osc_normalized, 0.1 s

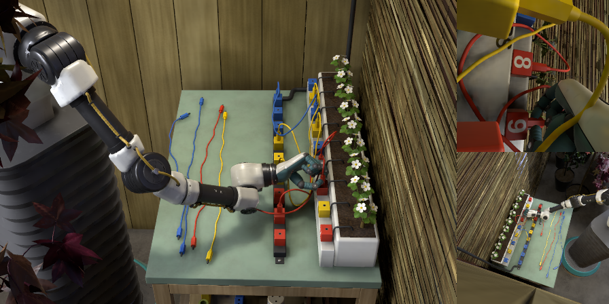R 446 -643 110, 21 -95 -24, 89 9 44, 0, tips 12 36 105, 19 56 108, 7 45 62, -10 43 55, -22 42 50. Base. Camera -593 -1267 1242, 55 52 -65, 66 -75 -4

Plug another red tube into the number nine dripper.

[0.004, 0.001, 0.014, 0.000, 0.000, 0.000, 1.00, -0.010, -0.072, 0.041, -0.015, 0.078, 0.041, 0.000, -0.001, 0.020, 0.000, -0.013, 0.016, 0.003, -0.007, 0.013, 0.000, 0.000, 0.000]
